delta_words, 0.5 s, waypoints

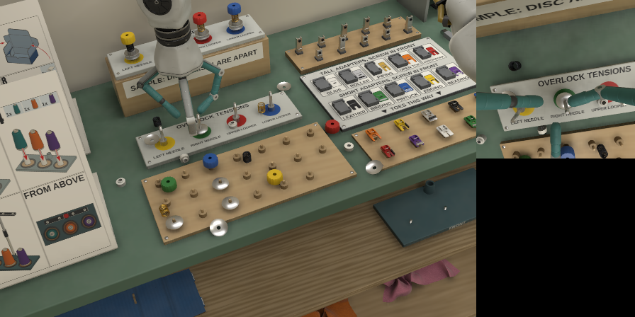R -154 714 821, 0 100 0, 95 0 -32, 39, tips 0 -26 168, 22 13 168, -22 13 168. Base. Camera 732, -6 70 71, 100 9 0

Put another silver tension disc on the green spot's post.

R left 77 down 19 near 15 tipaway 0 open 1t500500500i500500500m500500500 B500500500
